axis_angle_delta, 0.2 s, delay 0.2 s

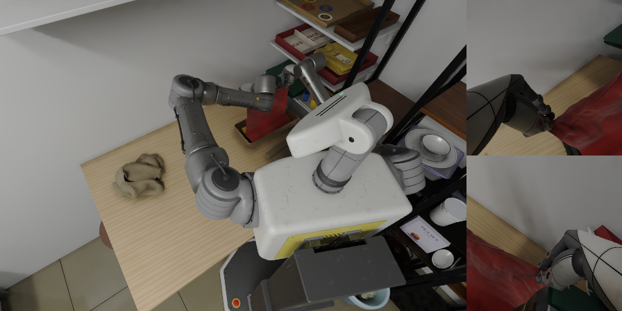R 800 -197 239, 4 2 -100, 91 41 4, 0, tips 17 44 135, 26 53 135, 6 53 137, -11 51 131. L 702 20 239, 5 2 -100, -91 -41 -5, 0, tips 17 -39 136, 26 -52 135, 7 -53 136, -12 -52 131. Base. Camera -159 250 1087, 55 -10 -83, -16 -99 2

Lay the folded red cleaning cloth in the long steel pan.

right position: 0.4 0.3 -0.8; rotation: 0.16 -0.97 -0.20 0.1; thumb: 0.2 1.9 -0.7; index: -0.3 -1.1 -0.5; middle: 0.0 -0.7 -0.4; ring: 0.0 0.0 0.0
left position: 0.5 0.2 -0.9; rotation: -0.60 -0.75 -0.28 0.1; thumb: 0.2 -2.1 -0.7; index: -0.4 0.9 -0.3; middle: -0.1 0.6 -0.3; ring: 0.0 0.0 0.0
base: 0.0 0.0 0.0
